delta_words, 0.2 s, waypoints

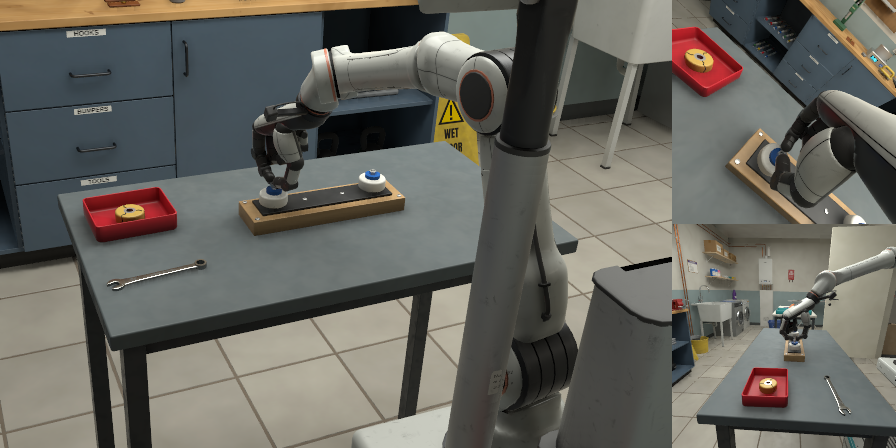R -71 717 1427, 0 100 -1, -58 1 81, 0, tips 25 52 154, 26 80 156, 9 64 89, -14 61 80, -32 60 72. Camera 791, 3 49 87, 100 -6 0

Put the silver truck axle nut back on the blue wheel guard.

R down 1 near 1 tipaway 1 cw 11t501506497i501494497m500500500r500500500l501500500
